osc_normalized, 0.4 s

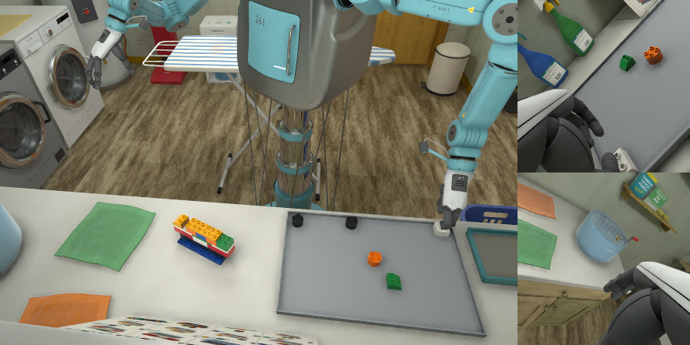R 476 -308 282, 0 0 -100, 100 0 0, 96, tips 15 -12 123, 21 106 124, 4 106 125. L 101 591 58, 0 0 -100, -83 -55 0, 14, tips 17 -26 106, 17 -68 108, 6 -43 74. Base. Camera 823 729 794, -48 -56 -68, -73 68 -5

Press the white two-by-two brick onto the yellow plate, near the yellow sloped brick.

[0.000, 0.000, 0.000, 0.000, 0.000, 0.000, -1.00, 0.000, 0.000, 0.000, 0.000, 0.000, 0.000, 0.000, 0.000, 0.000, -0.076, 0.060, -0.008, 0.001, 0.000, 0.026, 0.69, 0.000, 0.000, 0.000, 0.000, 0.000, 0.000, 0.000, 0.000, 0.000, 0.000, 0.000, 0.000]
